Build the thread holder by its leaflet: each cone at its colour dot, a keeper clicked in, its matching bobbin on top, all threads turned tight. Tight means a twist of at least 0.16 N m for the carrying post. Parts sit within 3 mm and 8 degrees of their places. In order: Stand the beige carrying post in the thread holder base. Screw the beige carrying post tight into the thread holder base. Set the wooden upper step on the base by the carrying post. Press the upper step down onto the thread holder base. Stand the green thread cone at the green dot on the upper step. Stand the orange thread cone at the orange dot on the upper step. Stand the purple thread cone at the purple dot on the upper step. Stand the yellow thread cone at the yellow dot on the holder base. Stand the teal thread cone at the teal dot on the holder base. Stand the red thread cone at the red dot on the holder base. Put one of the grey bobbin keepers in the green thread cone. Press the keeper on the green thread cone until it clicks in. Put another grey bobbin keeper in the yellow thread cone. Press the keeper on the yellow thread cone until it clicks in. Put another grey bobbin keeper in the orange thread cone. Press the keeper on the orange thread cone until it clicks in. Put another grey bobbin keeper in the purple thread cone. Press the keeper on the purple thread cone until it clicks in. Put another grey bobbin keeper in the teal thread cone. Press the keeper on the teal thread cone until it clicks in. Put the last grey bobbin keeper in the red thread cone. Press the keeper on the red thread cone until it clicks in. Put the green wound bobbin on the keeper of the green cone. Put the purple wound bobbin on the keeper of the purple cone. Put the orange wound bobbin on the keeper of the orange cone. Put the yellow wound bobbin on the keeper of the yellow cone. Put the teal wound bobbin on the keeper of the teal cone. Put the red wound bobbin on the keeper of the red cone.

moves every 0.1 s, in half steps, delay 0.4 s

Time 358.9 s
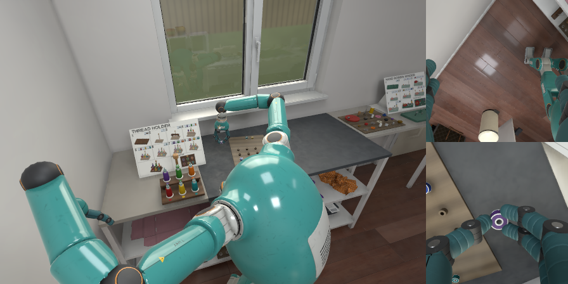C534 R497684531497600501403497525009t500486645i512512647m488512647e573617516 L399630333500600499560500580126t500575645i512426647m488426647e450594285

R408450421498476501500
R405452420498476501500e397480479
R405456420500478500500
R405458420501478502500
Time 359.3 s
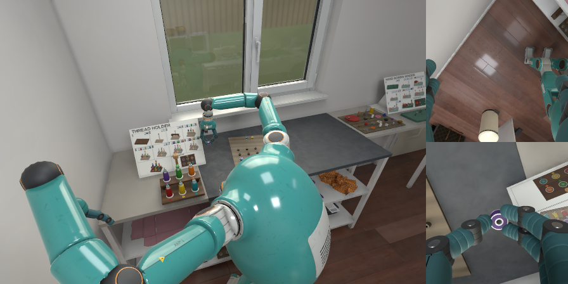C534 R479674516497600500401497510009t500486645i512512647m488513647e555615518 L399630333500600499560500580126t500575645i512426647m488426647e450594285

R404464418499478503500
R403470416501480502500
R402482415501482502500e398490435
R402496415500482500500e401492425
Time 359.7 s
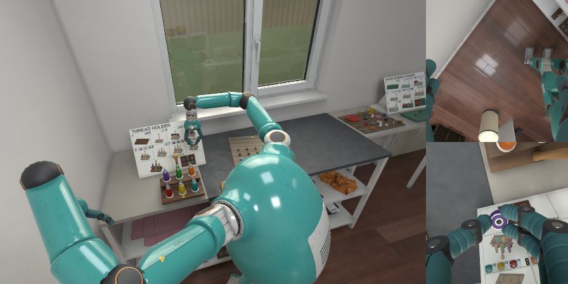C534 R456662496497600499401497490009t500486645i512512647m488513647e533612514 L399630333500600499560500580126t500575645i512426647m488426647e450594285

R410520424500484500500
R426550436501488502500
R449568457499492503500
R475564480499494503500
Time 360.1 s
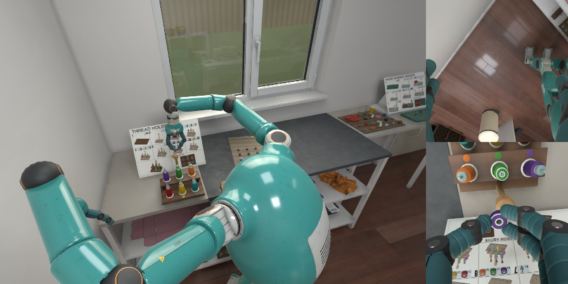C534 R435657478497600499403496476009t500486645i512512647m488513647e511610502 L399630333500600499560500580126t500575645i512426647m488426647e450594285

R492544493
R499520498
hold
hold
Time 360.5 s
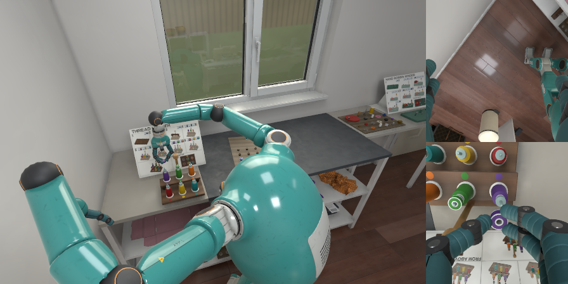C534 R421668466497600498405496468009t500486645i512512647m488513647e495615489 L399630333500600499560500580126t500575645i512426647m488426647e450594285

hold
R498502501497500499500
R497504499495500498500
R497508499494500497500
